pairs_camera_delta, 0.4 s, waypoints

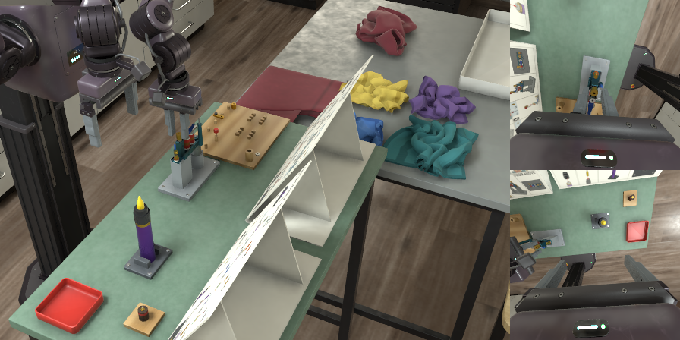R -272 -90 1243, 0 77 64, -44 57 -69, 110. L -179 -91 1500, 0 77 64, -94 -22 27, 23. Base. Camera 1047, 0 -77 -63

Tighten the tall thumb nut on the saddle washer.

R: position x=+0 y=+0 z=+0 rotation rx=-0.1 ry=+0.0 rz=+0.0 | L: position x=+0 y=+2 z=+1 rotation rx=+0.0 ry=+0.0 rz=-0.1 grip=-15 | base forward=+0 left=+0 turn_left=+0.0
